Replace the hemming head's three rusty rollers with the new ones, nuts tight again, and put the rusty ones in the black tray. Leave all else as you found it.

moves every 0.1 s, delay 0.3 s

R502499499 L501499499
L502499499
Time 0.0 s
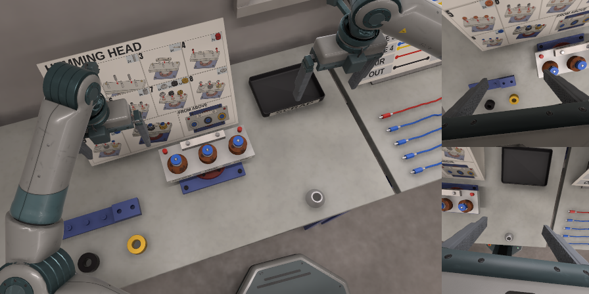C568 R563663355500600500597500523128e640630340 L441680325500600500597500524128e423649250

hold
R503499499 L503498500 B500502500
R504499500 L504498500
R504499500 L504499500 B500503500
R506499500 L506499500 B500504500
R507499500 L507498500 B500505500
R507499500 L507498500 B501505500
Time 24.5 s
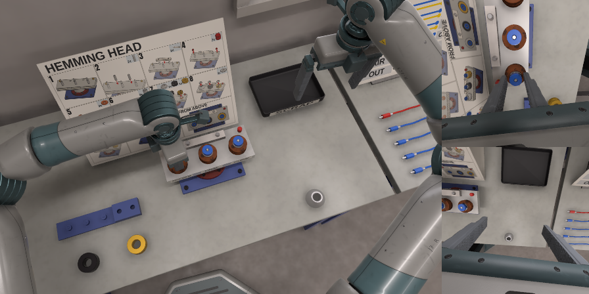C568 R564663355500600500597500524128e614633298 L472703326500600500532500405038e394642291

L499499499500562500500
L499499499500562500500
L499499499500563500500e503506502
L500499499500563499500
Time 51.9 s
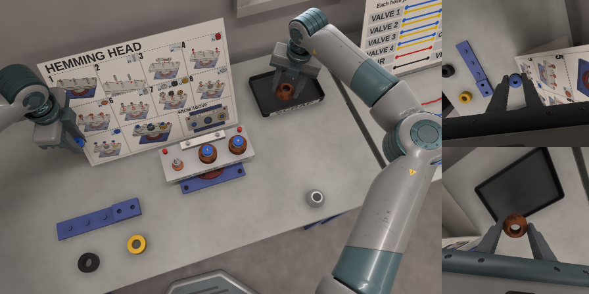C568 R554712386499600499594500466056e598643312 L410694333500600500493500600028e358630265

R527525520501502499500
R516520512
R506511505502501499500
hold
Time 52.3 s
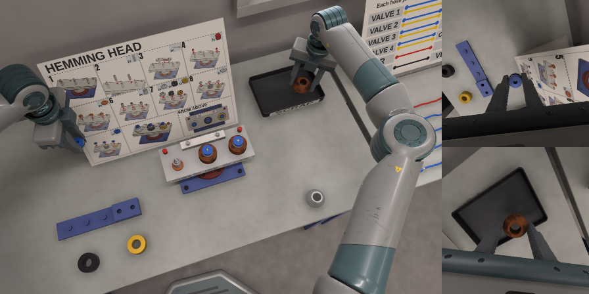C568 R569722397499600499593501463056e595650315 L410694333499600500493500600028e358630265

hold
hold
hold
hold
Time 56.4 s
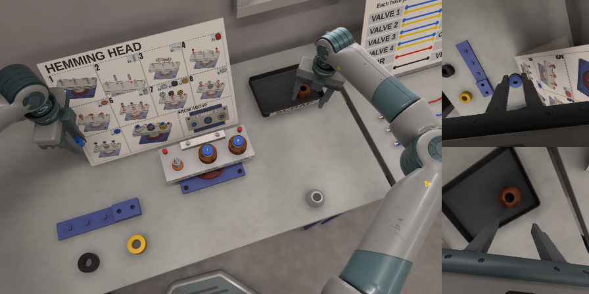C568 R572724381500600501594500466076e609650306 L410694333500600500493500600028e358630265

R500501434499497501500
R500502434499496501500
R500503433498496500500
R500503433498496500500
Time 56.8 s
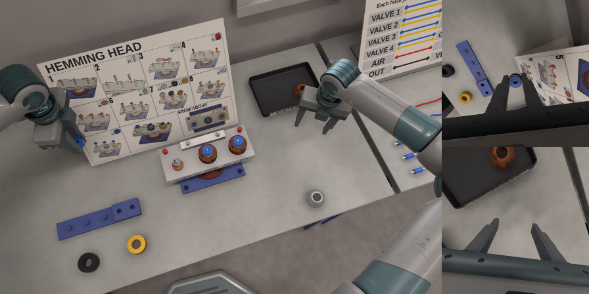C568 R572725358501600502595500469076e624651292 L410694333500600500493500600028e358630265

R500503434499497500500
R500503434499497500500
R500503437499497500500
R500503442499496500500
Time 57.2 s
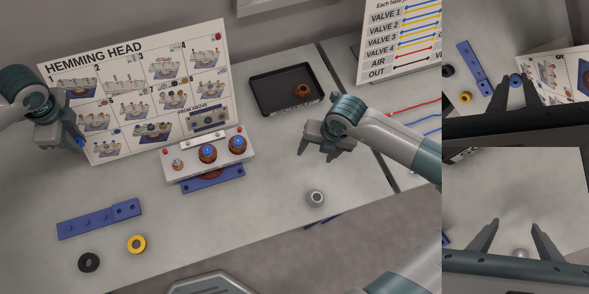C568 R572726335500600501597500474076e635653279 L410694333500600500493500600028e358630265

R500503453
R500502466
R499501481
hold
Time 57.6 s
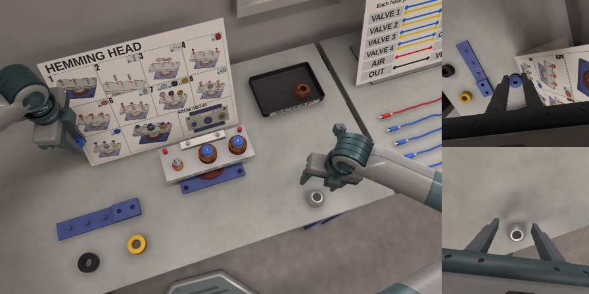C568 R572727313500600502598500478076e642657267 L410694333500600500493500600028e358630265

R499499497
hold
hold
hold
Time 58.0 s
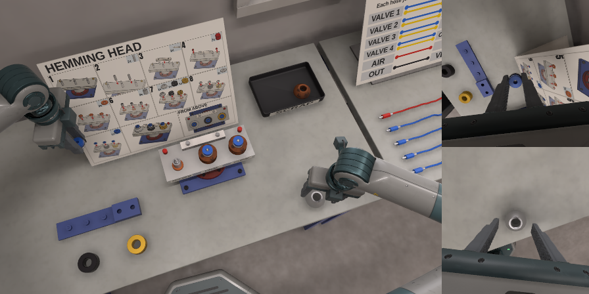C568 R572728307500600501598500479076e645658262 L410694333500600500493500600028e358630265

hold
R500499499
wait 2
R500507499499499500500
R500515500
R500521500
R500521500500500500500
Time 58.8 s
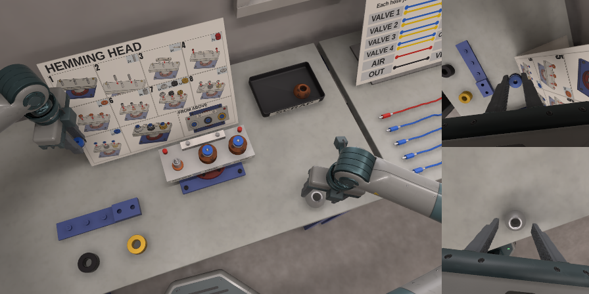C568 R573728307500600501598500479076e645658262 L410694333500600500493500600028e358630265

R499515499
hold
R499502499
hold
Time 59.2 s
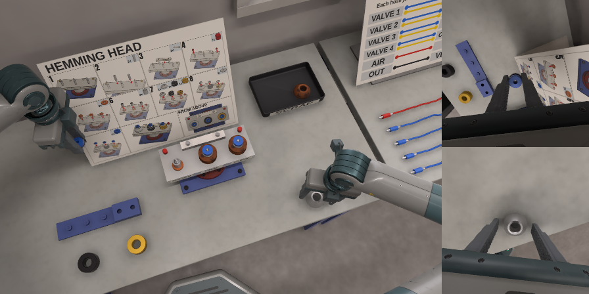C568 R573735307500600499598500479076e644660262 L410694333500600500493500600028e358630265

hold
R499498499500500500472
hold
hold
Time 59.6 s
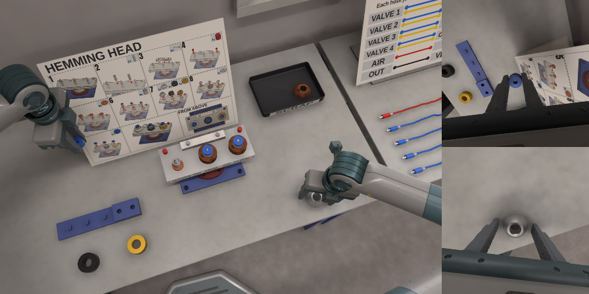C568 R573737307500600499598500479076e644660263 L410694333500600500493500600028e358630265

R500499499
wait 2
R499491499501500500490
R497483499
R487472501e494489512
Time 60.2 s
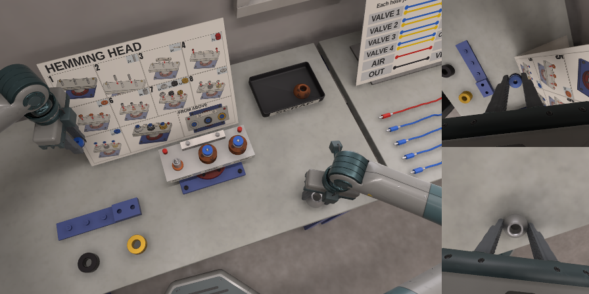C568 R573737307500600499598500479056e644660262 L410694333500600500493500600028e358630265

R475464503e488483525
R462458506e479477540
R454455507e472473547
R448454508e466469551
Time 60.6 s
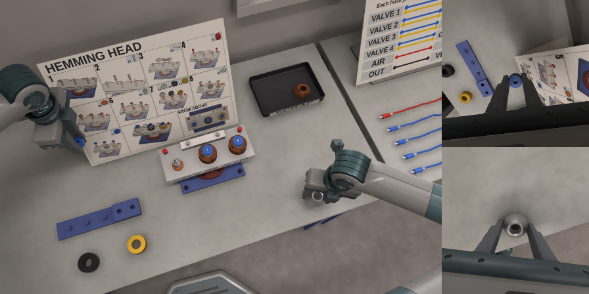C568 R572732307500600500598500479056e644659263 L410694333499600500493500600028e358630265

R446455508e462468550
R445457508e458467548
R444458508e454466545
R443459509e451466542
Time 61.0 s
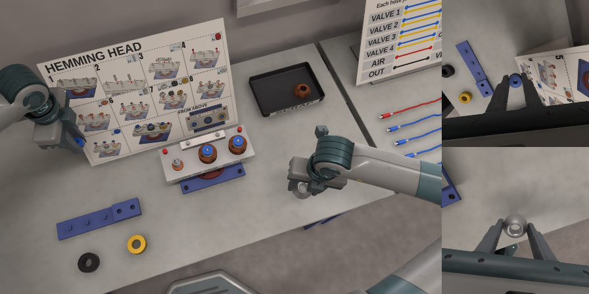C568 R557717310500600500598500479056e635650278 L410694333500600500493500600028e358630265

R442460509e449467538
R441462509e447467534
R441464509e445470531
R440466510e443472528
